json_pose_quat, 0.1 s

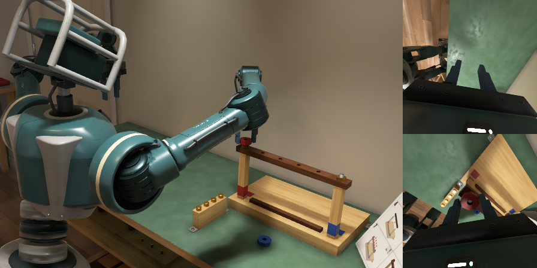R 571 -147 252, 0 0 -100, 82 -57 0, 44. L 400 330 335, -1 1 -100, 100 -2 -1, 39. Base. Camera -477 -886 764, 70 62 -36, 67 -74 2
{"right": {"position": [0.571, -0.147, 0.252], "rotation": [0.002, -0.886, -0.464, -0.001], "gripper": 0.044}, "left": {"position": [0.400, 0.330, 0.335], "rotation": [0.005, -0.715, -0.699, -0.001], "gripper": 0.039}, "base": [0.000, 0.000, 0.000]}

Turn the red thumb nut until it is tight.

{"right": {"rotation": [0.001, -0.804, -0.595, -0.002], "gripper": 0.049}}
